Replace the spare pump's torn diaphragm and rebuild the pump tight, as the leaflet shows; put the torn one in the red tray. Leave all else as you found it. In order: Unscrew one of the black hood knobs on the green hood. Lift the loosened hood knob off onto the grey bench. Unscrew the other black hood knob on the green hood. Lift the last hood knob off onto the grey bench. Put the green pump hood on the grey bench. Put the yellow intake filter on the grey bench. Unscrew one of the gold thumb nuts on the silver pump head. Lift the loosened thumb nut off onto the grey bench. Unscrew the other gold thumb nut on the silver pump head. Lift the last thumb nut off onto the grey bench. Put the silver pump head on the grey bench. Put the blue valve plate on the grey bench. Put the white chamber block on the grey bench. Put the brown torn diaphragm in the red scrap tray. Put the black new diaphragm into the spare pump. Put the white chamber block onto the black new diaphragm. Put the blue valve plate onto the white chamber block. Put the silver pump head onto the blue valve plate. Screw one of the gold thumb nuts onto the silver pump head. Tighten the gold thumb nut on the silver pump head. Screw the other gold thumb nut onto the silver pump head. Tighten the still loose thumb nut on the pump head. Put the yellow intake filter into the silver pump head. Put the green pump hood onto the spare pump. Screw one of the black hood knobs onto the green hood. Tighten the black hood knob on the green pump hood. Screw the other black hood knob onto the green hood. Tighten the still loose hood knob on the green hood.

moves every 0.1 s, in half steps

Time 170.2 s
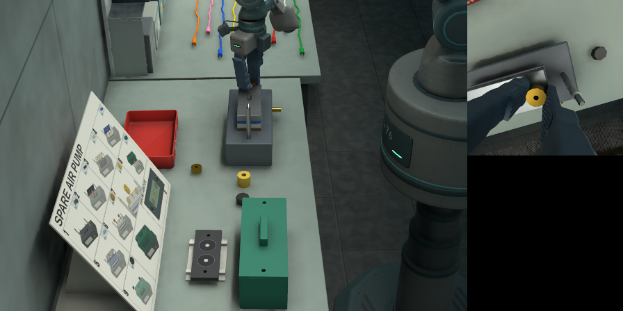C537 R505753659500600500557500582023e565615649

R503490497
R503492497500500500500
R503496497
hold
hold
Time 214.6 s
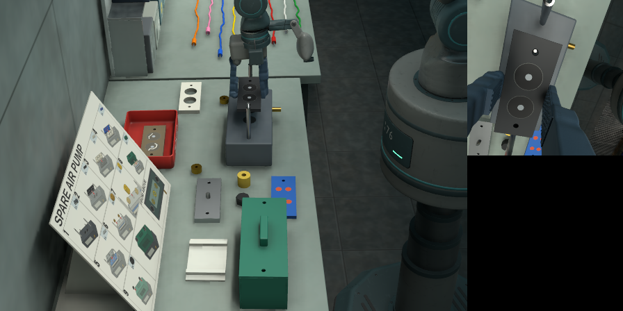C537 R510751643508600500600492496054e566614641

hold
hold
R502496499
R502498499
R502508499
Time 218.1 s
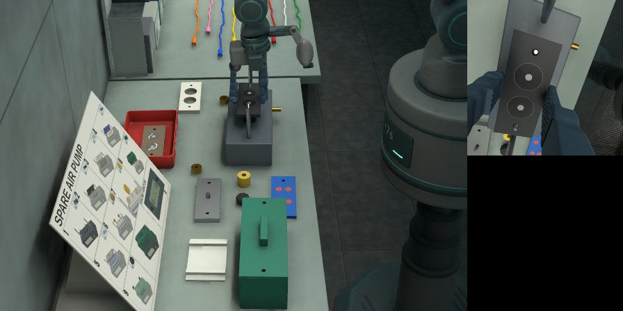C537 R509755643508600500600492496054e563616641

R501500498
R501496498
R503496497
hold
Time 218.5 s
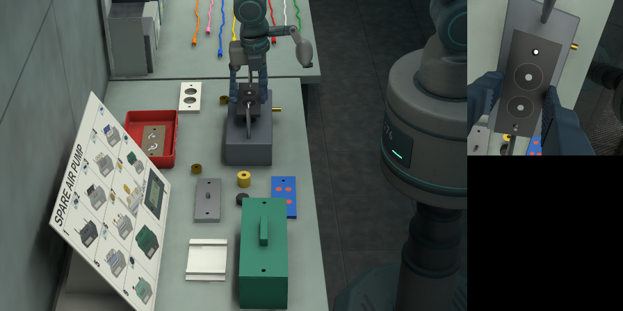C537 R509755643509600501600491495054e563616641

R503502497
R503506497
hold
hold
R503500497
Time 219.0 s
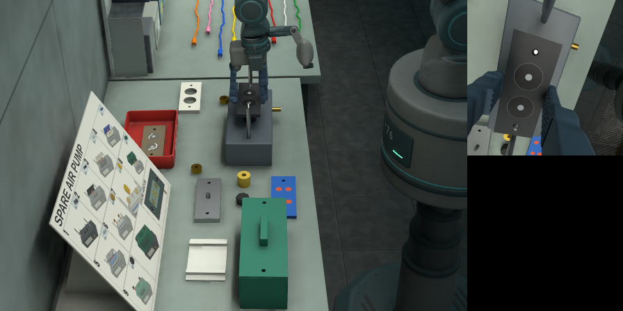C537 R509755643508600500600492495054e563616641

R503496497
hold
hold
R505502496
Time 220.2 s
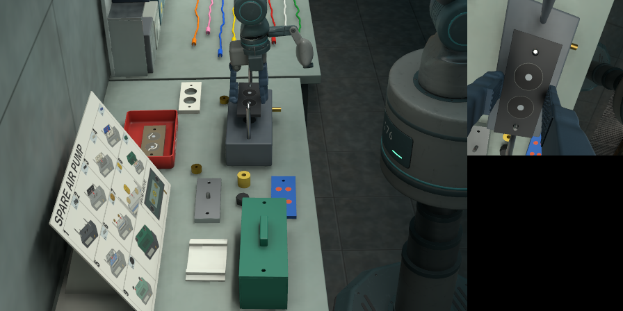C537 R510755643508600501600492495054e563615641

R504506499
hold
hold
R504500499
R504496499
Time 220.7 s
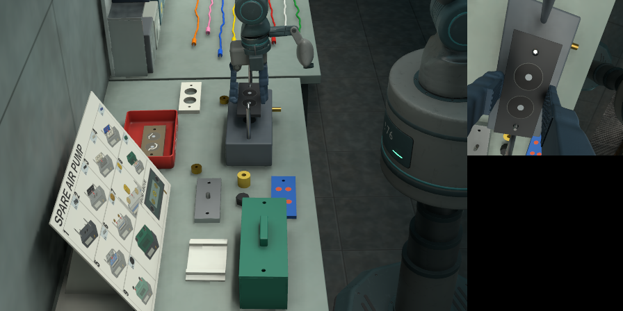C537 R510755643508600500600492495054e563615641

hold
hold
R502502499
R502506499
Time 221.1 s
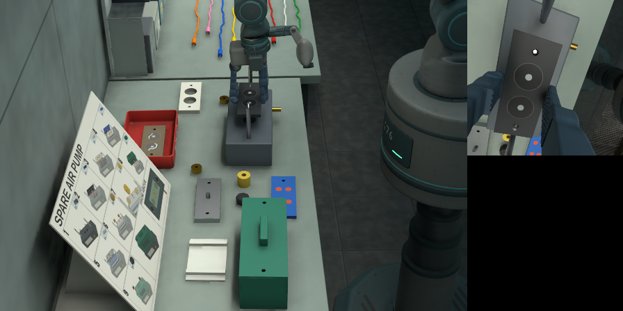C537 R510755643508600501600492496054e563615641

hold
hold
R502500499
R502496499
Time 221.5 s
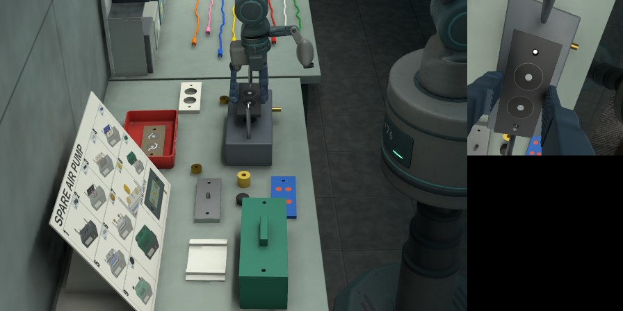C537 R510755643508600500600492496054e563616641

hold
hold
R502502499
R502506499
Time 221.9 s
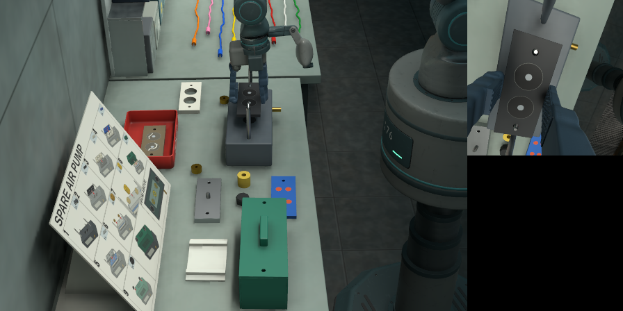C537 R509755643508600501600492496054e563616641

hold
hold
R502500499
R502496499
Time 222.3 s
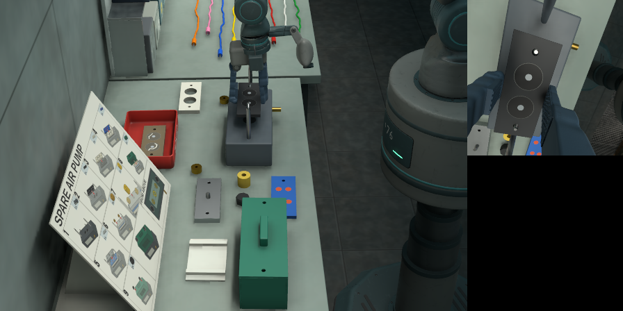C537 R509755643508600501600492496054e563616641

hold
R501498498
R501502498
R501506498
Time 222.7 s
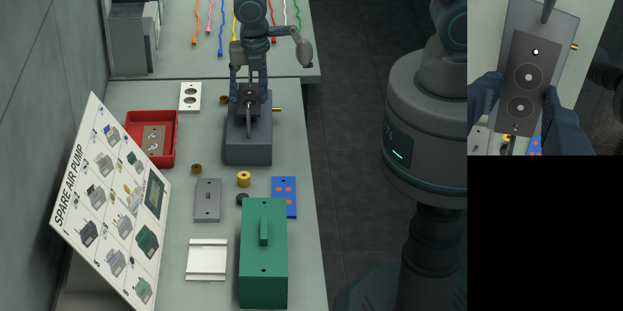C537 R509755643508600501600492496054e563616641

hold
hold
R501500498
R501496498
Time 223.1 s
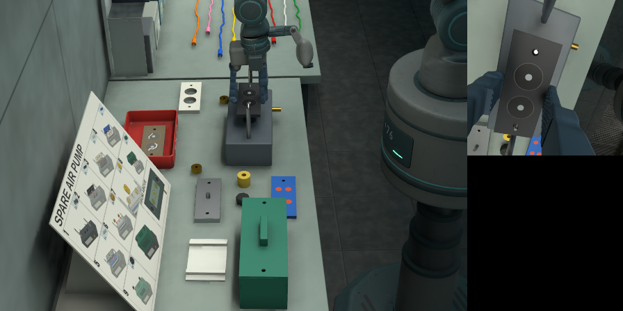C537 R509755643508600501600492496054e563616641

R504496499
hold
R504502501
R504506501
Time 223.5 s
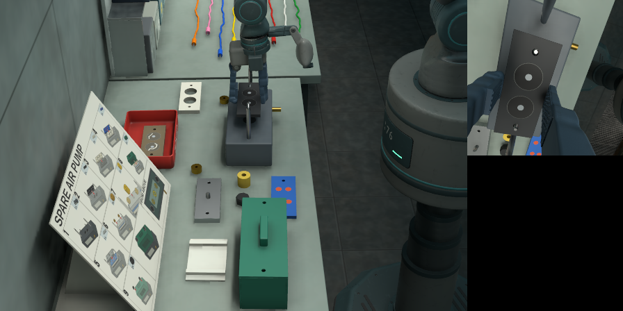C537 R509755643508600500600492496054e563616641

hold
hold
R504500501
R504496499
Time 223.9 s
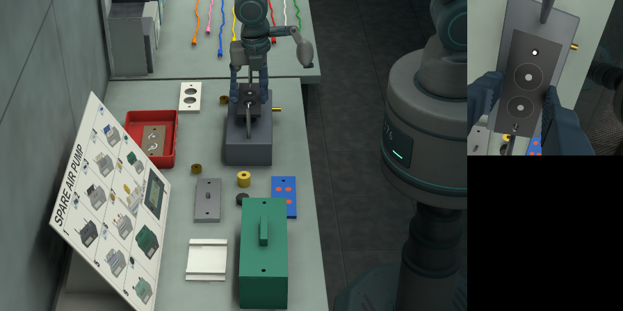C537 R510755644508600501600492495054e563616641

R503494495
R503494495
R503500495
R503504495
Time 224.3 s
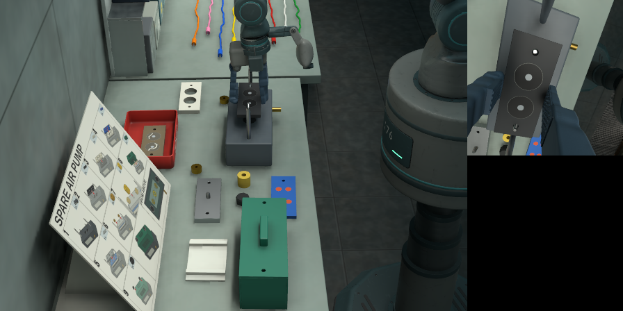C537 R510755643509600501600492495054e563616641

R503504495
hold
hold
R503516497
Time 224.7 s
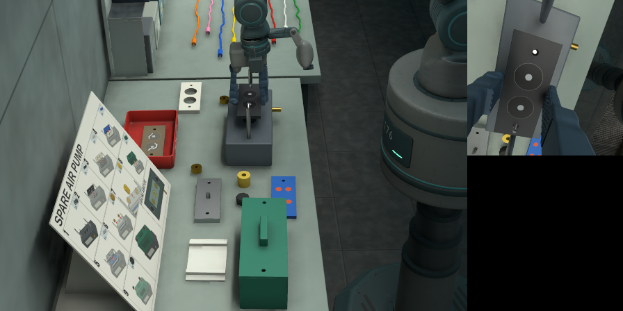C537 R510756643508600501600492495054e563616641

R502532499
R502540499
R501536498
R504524499
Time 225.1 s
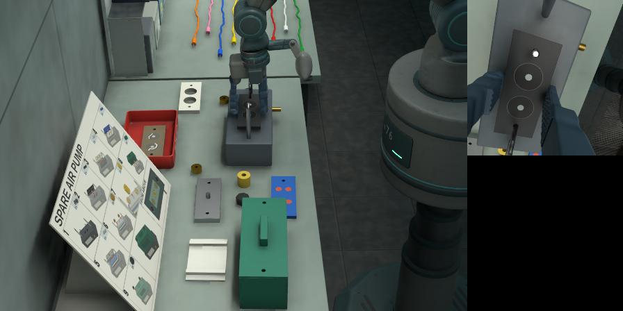C537 R510764643509600501599491495054e557620641

R504512499501500502513
hold
hold
hold
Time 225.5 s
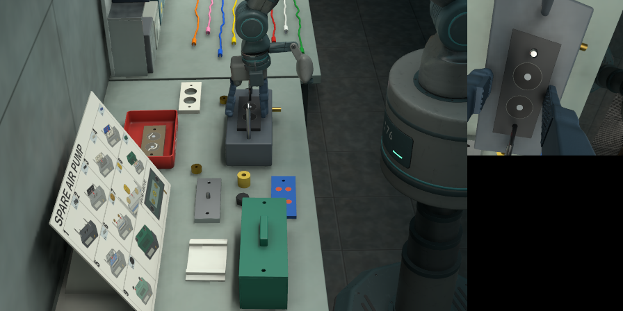C537 R510765643508600502600492495068e557621641

hold
hold
R504476499
R504450501
R497416511
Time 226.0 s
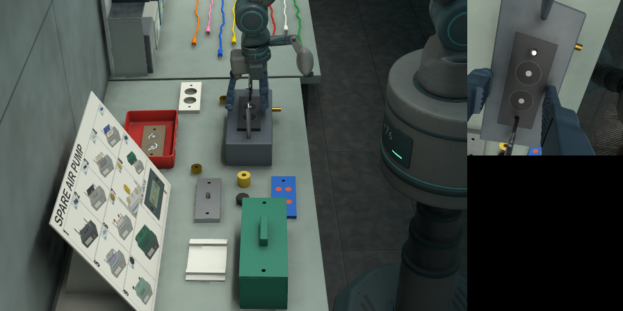C537 R510759644508600502600492495068e560618641

R483398528
R455396555499498498500
R436414579
R422454598499498498500
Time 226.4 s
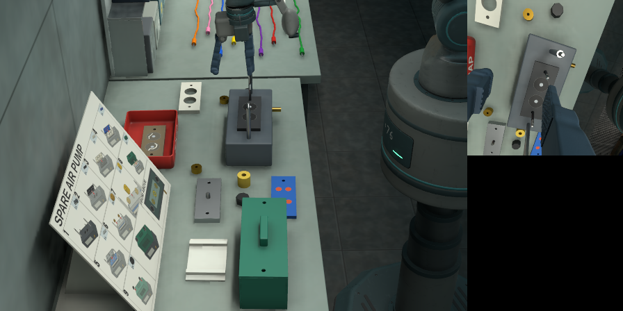C537 R500739656509600501600491496068e567613645

R418498605500498500500
R418550605500498500500
R418588605500498500500
R421610602501498502500
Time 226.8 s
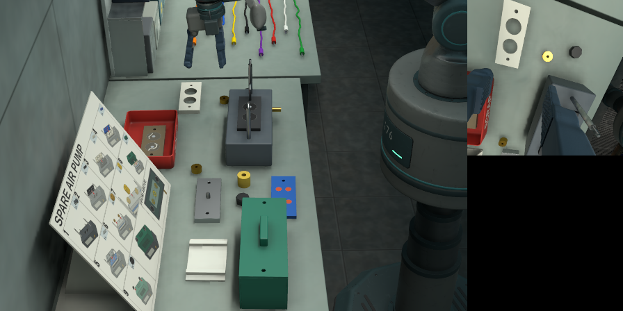C537 R482751678510599500599490498068e552627657

R427612594501498502500
R445598570
R467582545
R485556519
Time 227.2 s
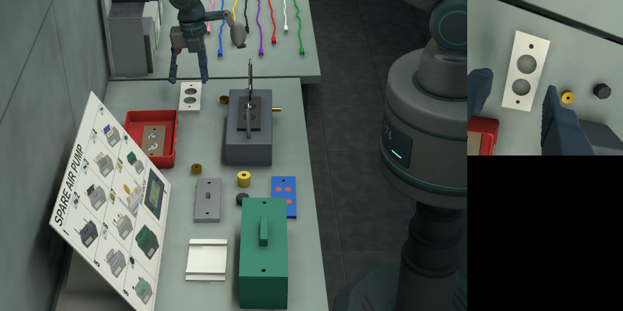C537 R472770691510599500599490499068e539647667

R497536505
R502516499
hold
hold
R502498499
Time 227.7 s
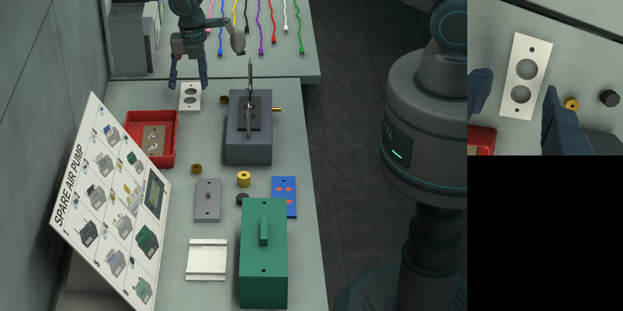C537 R472774691509600500600491499068e537650667

R502502499
R502520499
R502538499
R501542498
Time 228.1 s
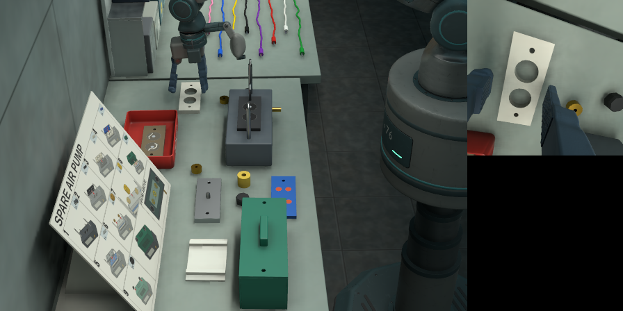C537 R472778691509600500600491499068e536653668

R501532498
R499518498
R498506499
R498500499
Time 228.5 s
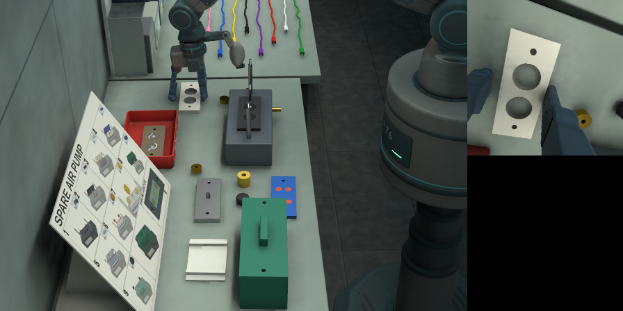C537 R471783691509600500600491499068e534657668

hold
hold
R502496499501498502460
R502496499501498502460
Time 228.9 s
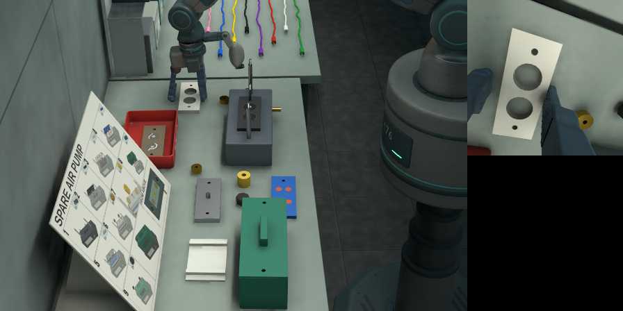C537 R471784691509600501600491499068e534657668

R504496499500500500460
R504498499500502500460
R502498499500500500490
R502498499500500500490
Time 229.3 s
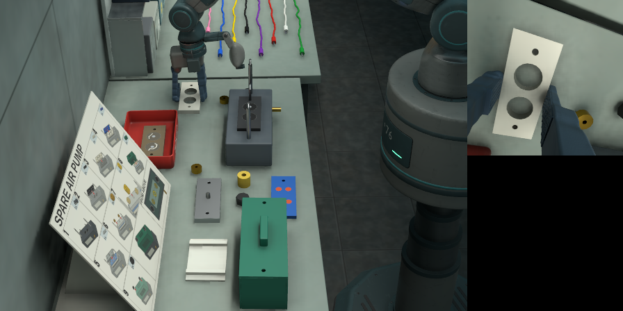C537 R471784691509600501600491499055e534657668

R502498499500500500490
hold
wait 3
R503474497
R503448497
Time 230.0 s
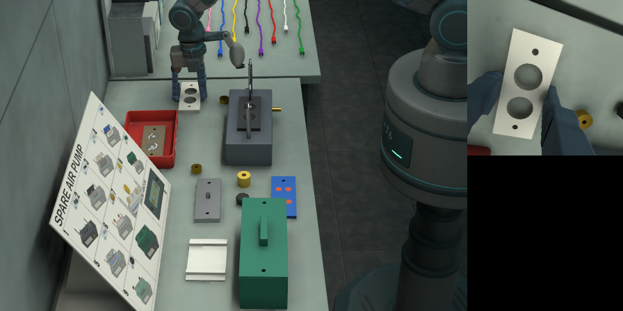C537 R471782691509600500600491499055e535656668

R507412494
R514392485
R534380459
R557380429
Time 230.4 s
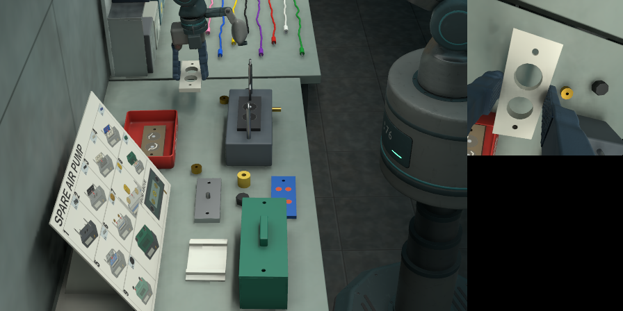C537 R474762688508600501600492499055e542641664

R575382407499502498500
R584382396
R588392393499504498500
R588406393
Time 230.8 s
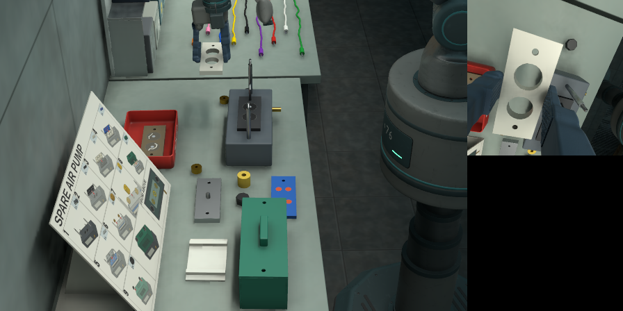C537 R490739668508600501600492497055e561618652

R586442394
R582482397497502497500
R570530413
R554564434
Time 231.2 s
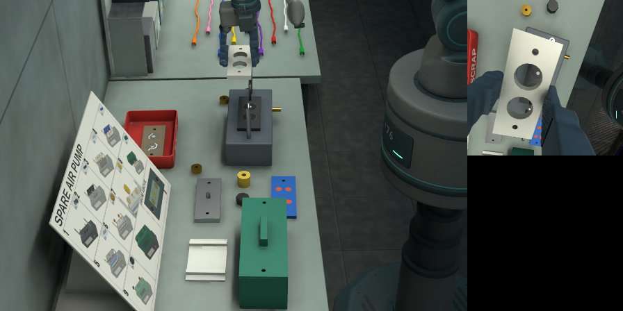C537 R506734648509600501600492496055e574609642

R531574464
R513564486
R505544496
R504526499
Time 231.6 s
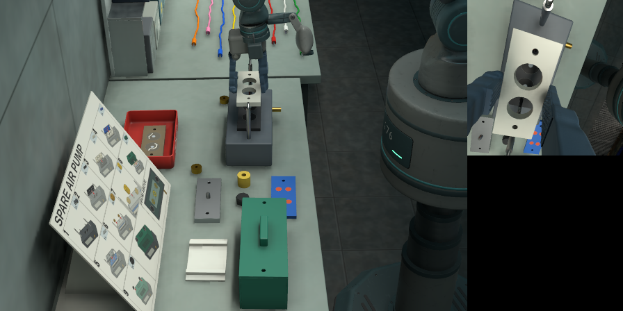C537 R510748643510600500599490496055e568613641

R504510499
hold
hold
hold
R500500500502500501500
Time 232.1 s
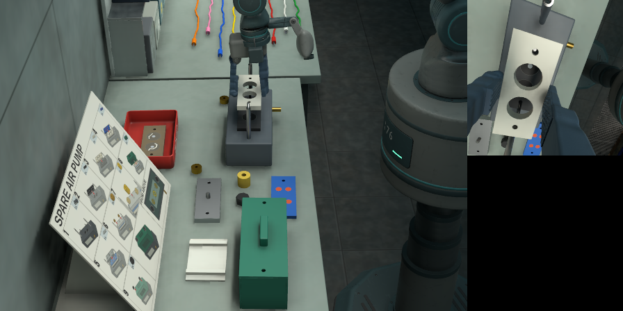C537 R510750643509600500599491496055e567613641

R500504500503500503500
R502508499
R504508499
hold
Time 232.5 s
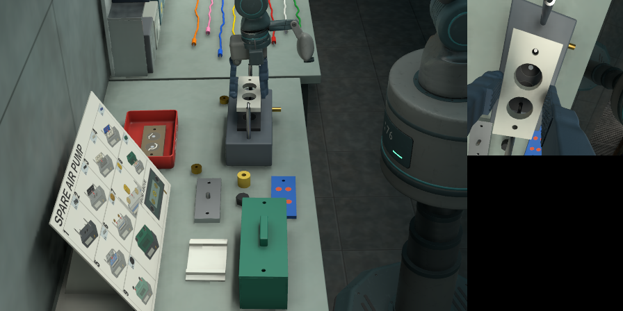C537 R510751643508600501600492496055e566614641

R504502499502500499500
R501498498
hold
R502498499
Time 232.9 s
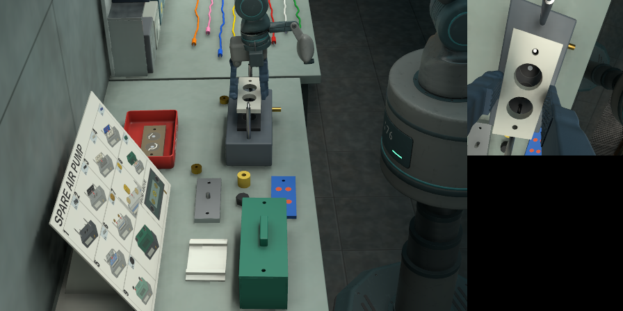C537 R510752643508600502600492496055e566614640

R502508499
R502516499
R502518499
R502512499
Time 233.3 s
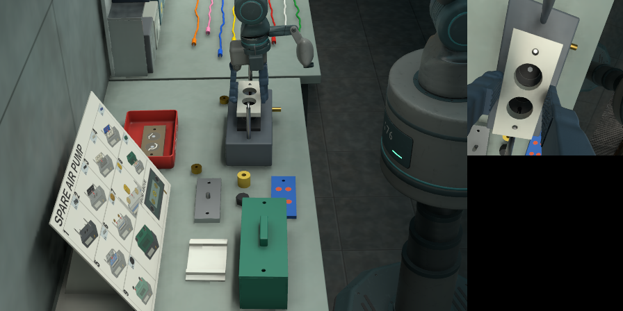C537 R510755643508600502600492496055e563615641

R504506499
hold
hold
R504500499
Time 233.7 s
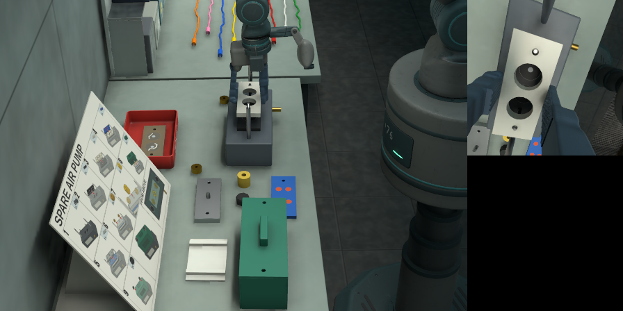C537 R510755643507600502600493496055e564615641

R504496499
R504496499502500499500
hold
R504502499502500501500
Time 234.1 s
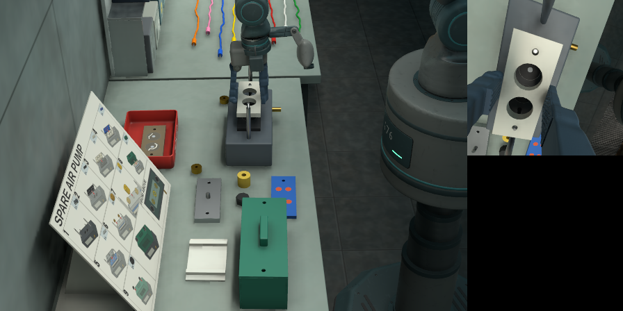C537 R510755643508600502600492496055e564615640

R504506499
hold
hold
R504500499
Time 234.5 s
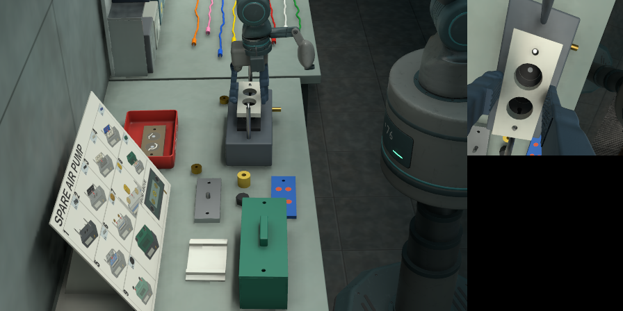C537 R510755643507600503600494496055e564615640

R504496499
hold
hold
R502500499
R502504499
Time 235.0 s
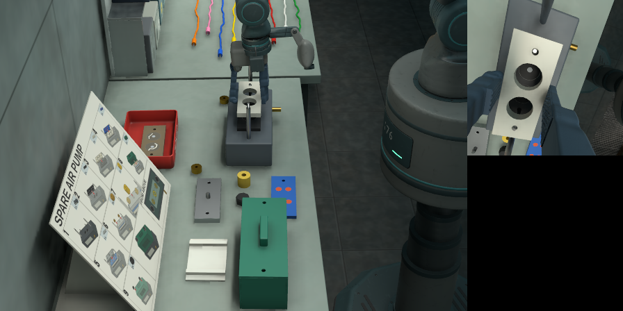C537 R510755643507600503600493496055e564615640

R502506499
hold
hold
R502500499
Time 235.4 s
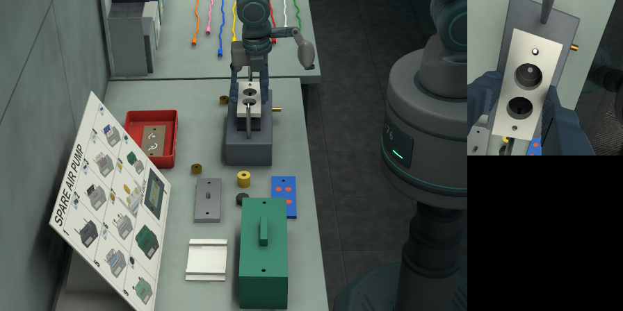C537 R510755643507600503600494496055e564615640

R502496499
hold
R502496499502500501500
R501500498502500501500
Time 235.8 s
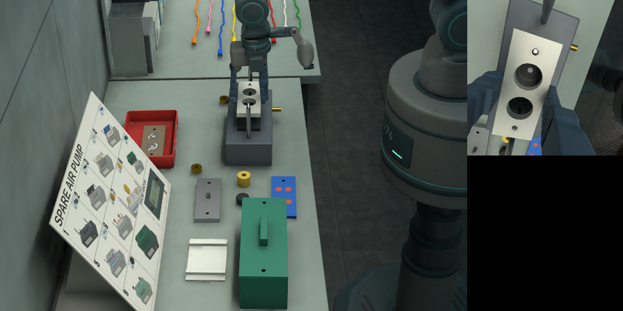C537 R510755643507600503600493496055e564615640

R501506498
hold
hold
hold
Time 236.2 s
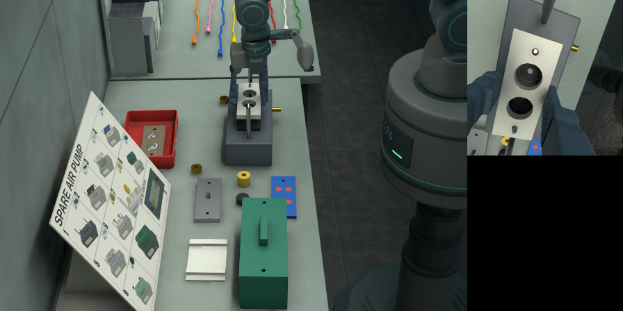C537 R510756643507600504600493496055e563616640

R501508498
R502522499
R502530499
R502526499
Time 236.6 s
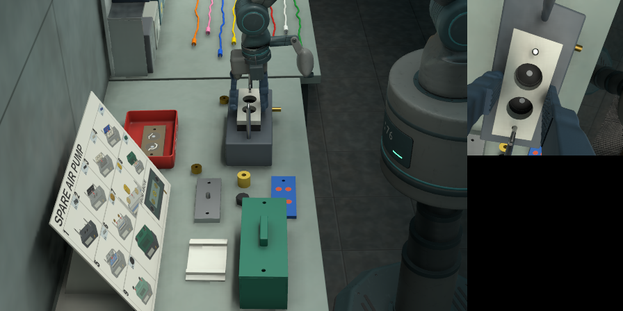C537 R510761643507600504600493496055e560618640

R502516499
R502508499500500500513
hold
hold
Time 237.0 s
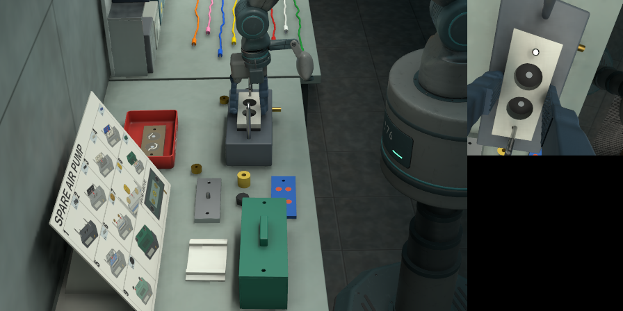C537 R509763643508600503600493496055e558619640

hold
hold
hold
hold
hold
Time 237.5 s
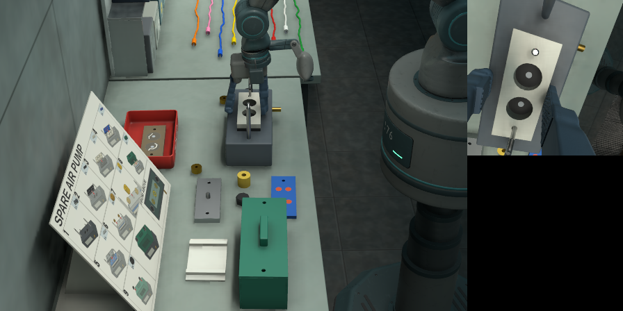C537 R510763643508600504600493496068e558619640

hold
hold
R506476498
R509450495
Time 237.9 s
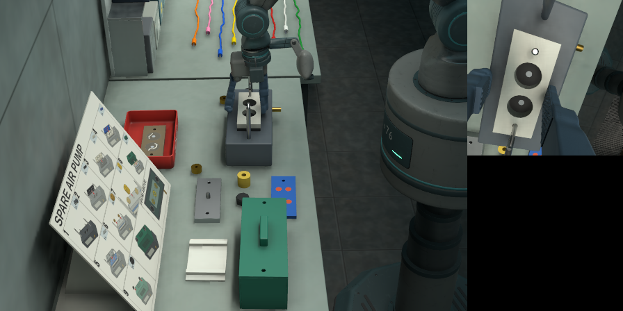C537 R510760643508600504600493496068e559619640

R511416482
R517398464
R523390429498500501500
R533398399498500499500
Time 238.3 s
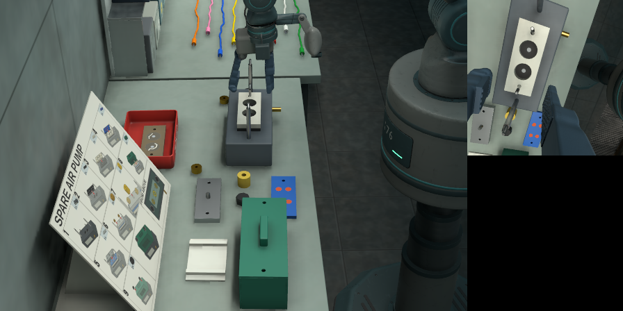C537 R513740633507600503600493496068e574609637

R540428378
R542464371497502497500
R542512371495502497500
R540552374
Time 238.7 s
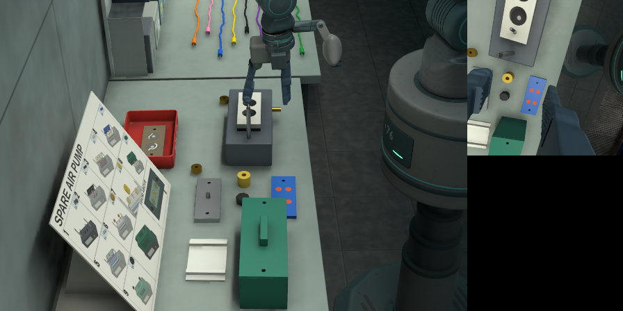C537 R522736607508600502600492495068e583605628

R539586376496500499500
R537604385496500499500
R528614417496500499500
R519612451
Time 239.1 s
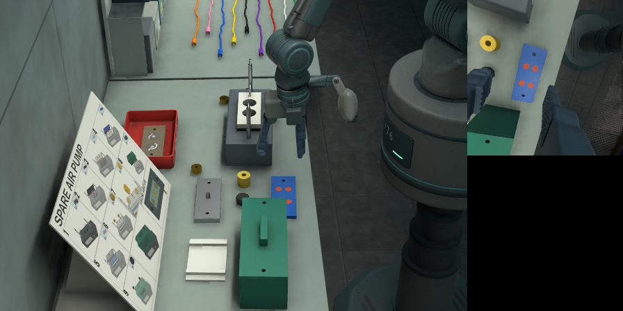C537 R528757587509600501600492495068e573613613

R509598481
R505582494
R502556501
R502534501
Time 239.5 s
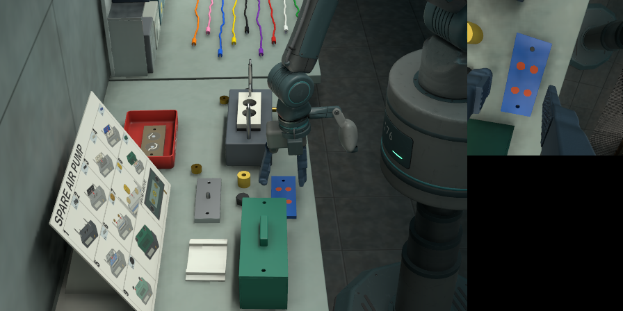C537 R528773585509600500600491495068e562623606

R501514502
hold
hold
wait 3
R501498504
